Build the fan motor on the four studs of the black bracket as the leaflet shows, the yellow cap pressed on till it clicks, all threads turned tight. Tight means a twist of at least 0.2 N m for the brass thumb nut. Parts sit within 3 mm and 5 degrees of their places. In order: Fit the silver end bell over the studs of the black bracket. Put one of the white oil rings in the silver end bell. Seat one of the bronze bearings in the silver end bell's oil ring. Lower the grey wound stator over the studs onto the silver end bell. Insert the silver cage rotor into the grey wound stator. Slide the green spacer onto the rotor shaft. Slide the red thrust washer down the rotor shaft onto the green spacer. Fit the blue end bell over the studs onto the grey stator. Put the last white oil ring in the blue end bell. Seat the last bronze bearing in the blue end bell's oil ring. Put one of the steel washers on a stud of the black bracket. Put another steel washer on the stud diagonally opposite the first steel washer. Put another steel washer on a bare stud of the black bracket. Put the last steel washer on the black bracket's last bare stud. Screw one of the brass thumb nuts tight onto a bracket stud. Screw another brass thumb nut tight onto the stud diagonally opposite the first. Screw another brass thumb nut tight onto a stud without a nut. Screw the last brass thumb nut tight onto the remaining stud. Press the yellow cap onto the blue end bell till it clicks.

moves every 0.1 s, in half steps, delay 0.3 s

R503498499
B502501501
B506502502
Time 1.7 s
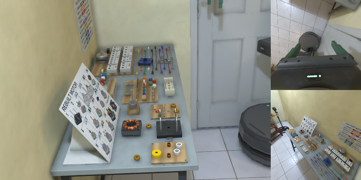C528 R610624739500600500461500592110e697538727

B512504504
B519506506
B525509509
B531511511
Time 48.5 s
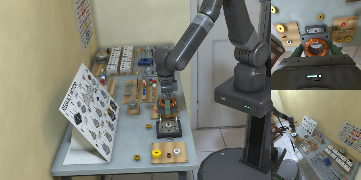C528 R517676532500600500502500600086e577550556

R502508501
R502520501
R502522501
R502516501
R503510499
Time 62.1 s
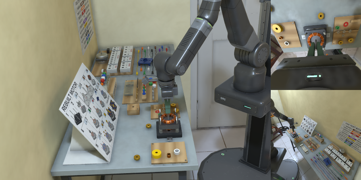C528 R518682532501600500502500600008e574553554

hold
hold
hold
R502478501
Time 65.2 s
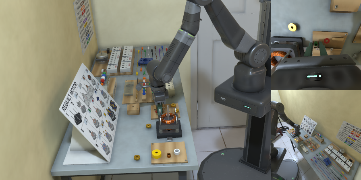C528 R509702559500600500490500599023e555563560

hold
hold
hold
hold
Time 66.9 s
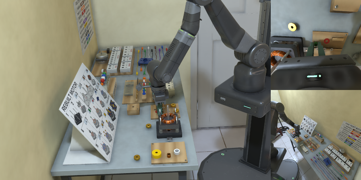C528 R509700558500600500489500599013e556561561

R516416461501506498500
R518416453501506498500
R518422446500508500500
R523442437500510500500
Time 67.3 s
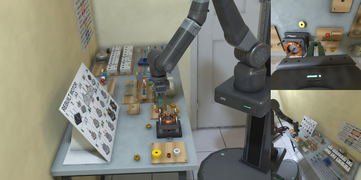C528 R511685554500600500492500600013e568553563

R523462433500510500500
R518480446500508500500
R514492464
R508498482498502499500
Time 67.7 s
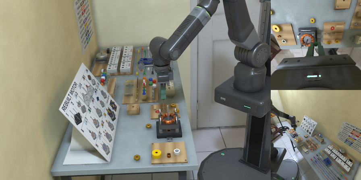C528 R515669541500600500498500600013e580547562

R505498491
hold
hold
R502500501
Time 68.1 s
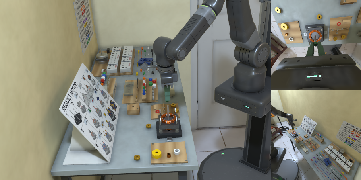C528 R518666532500600500502500600013e582547560

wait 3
R502514501
R503530499
R503528499
R502518501
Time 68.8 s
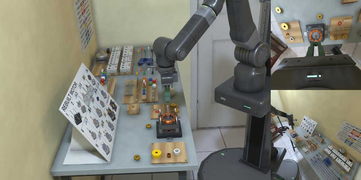C528 R518666532500600500502500600013e582547559

R502508501
R502502501
hold
hold
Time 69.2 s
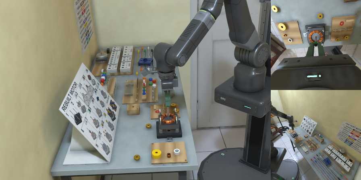C528 R518672532500600500502500600013e579549557

R502514501
R502532501
R501544503
R501546503
R502546501
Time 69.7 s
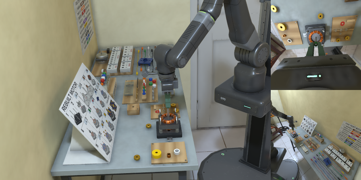C528 R518675532500600500502500600013e579549557

R502542501
R502530501
R502518501
R503510502
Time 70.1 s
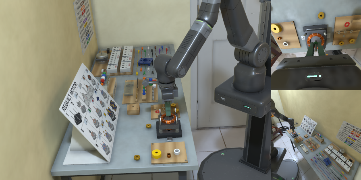C528 R518685532501600500502500600013e573554552

hold
hold
R502500501500500500510
R502500501500500500504
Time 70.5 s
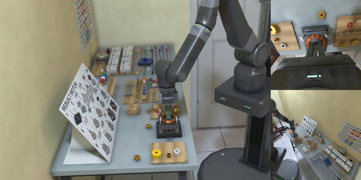C528 R518689532500600500502500600013e570556550

hold
hold
hold
hold
hold
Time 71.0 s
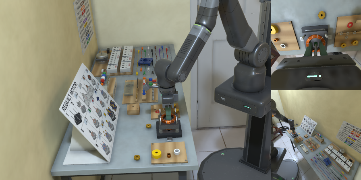C528 R518689532500600500502500600023e570556550

hold
R502476501
R502452501
R502440501
R502438501500500500513
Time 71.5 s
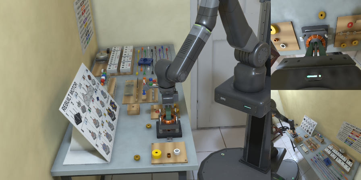C528 R518689532500600500502500600017e570556550

R499438506500502500500
R496444519500508500500
R488470548500520500500
R479500576500532500500
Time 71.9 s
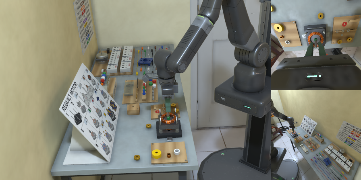C528 R518677532500600500502500600017e577551555

R478534582500534500500
R480560574500530500500
R480572570502528501500
R481574568502526501500
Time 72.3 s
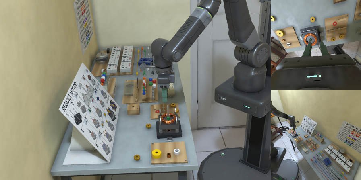C528 R515671542500600500517500599030e578548562

R481572563500526500500
R485566558500524500500
R490550545501518503500
R494530529501512503500
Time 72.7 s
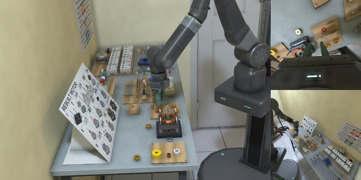C528 R510686558500600500538500593030e566554565

R498514515
R500506507500502500500
hold
hold
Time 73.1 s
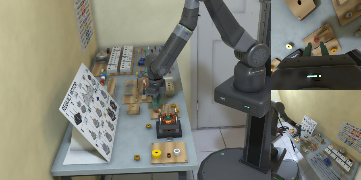C528 R507698568500600500551500586030e556560567

hold
hold
R503498499
R504498498
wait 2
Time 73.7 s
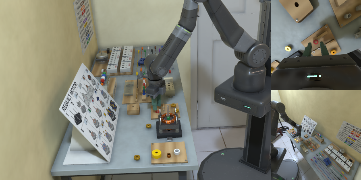C528 R507699569500600500552500586030e555561567

hold
R503508499
R503518499
R503520499
R502516501
